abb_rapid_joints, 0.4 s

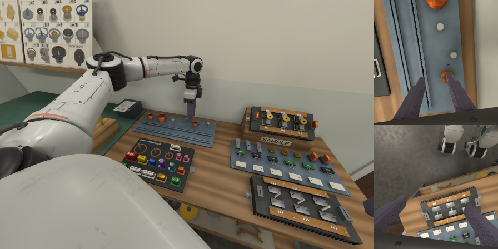R joints 125 47 -99 109 -62 98 -118, 393 -203 234, 0 0 -100, 0 100 0, 128. L joints 102 49 -107 69 100 -85 -45, 554 387 76, 0 0 -100, 90 44 0, 48. Torso joints 352. Base. Head 41 40. Camera 136 55 471, 58 50 -64, 66 -75 0
T_ROB_R: MoveAbsJ [124.8,47.3,-99.3,109.3,-62.5,97.8,-117.9], vmax, fine, tool0;
T_ROB_R: g_MoveTo 128.0;
T_ROB_L: MoveAbsJ [101.8,49.3,-106.9,69.2,100.1,-85.4,-45.4], vmax, fine, tool0;
T_ROB_L: g_MoveTo 47.6;
Set_torso [351.8];
Set_base [0.0,0.0,0.0];
Set_head [41.1,40.0];

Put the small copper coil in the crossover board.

T_ROB_R: MoveAbsJ [124.7,47.3,-99.3,109.1,-62.5,97.8,-118.1], vmax, fine, tool0;
T_ROB_L: MoveAbsJ [101.8,49.3,-106.9,69.2,100.0,-85.4,-45.4], vmax, fine, tool0;
Set_base [5.4,0.4,-1.2];
